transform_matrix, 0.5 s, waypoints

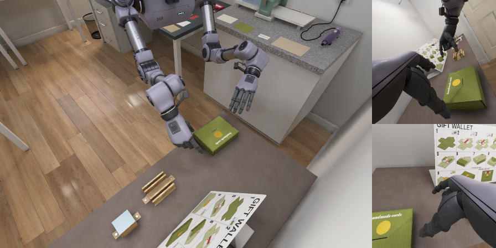R 722 -216 123, 8 47 -88, 96 -26 -5, 60, tips 15 -4 125, 25 98 126, 5 44 74, -11 40 66, -27 38 59. L 660 17 139, 29 -41 -87, -50 71 -50, 96, tips 15 12 123, 26 -103 125, 5 -106 125, -16 -107 122, -39 -101 104. Base. Camera 1095 -438 765, -56 28 -78, 47 88 -2
right matrix: 0.251 0.965 0.079 0.722 0.846 -0.259 0.466 -0.216 0.470 -0.050 -0.881 0.123; gripper: 0.060; thumb: 0.015 -0.004 0.125; index: 0.025 0.098 0.126; middle: 0.005 0.044 0.074; ring: -0.011 0.040 0.066; little: -0.027 0.038 0.059
left matrix: -0.818 -0.498 0.287 0.660 -0.575 0.710 -0.407 0.017 -0.001 -0.498 -0.867 0.139; gripper: 0.096; thumb: 0.015 0.012 0.123; index: 0.026 -0.103 0.125; middle: 0.005 -0.106 0.125; ring: -0.016 -0.107 0.122; little: -0.039 -0.101 0.104
base: 0.000 0.000 0.000

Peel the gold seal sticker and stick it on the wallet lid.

done
